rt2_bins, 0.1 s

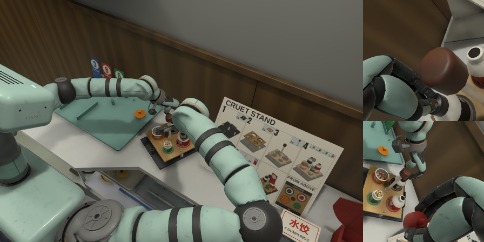R 442 -179 1093, 0 0 -100, 82 57 0, 23, tips 13 21 104, 18 56 105, 4 57 105. L 611 -16 922, 1 0 -100, -82 58 -1, 0, tips 14 -32 104, 17 -43 104, 3 -47 104. Base. Camera -32 -489 1765, 56 38 -74, 56 -83 0

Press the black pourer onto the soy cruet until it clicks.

0 128 128 128 128 128 128 230 128 128 128 128 128 128 128 128 128 128 128 131 128 128 128 255 128 128 128 128 128 128 128 128 128 128 128 128
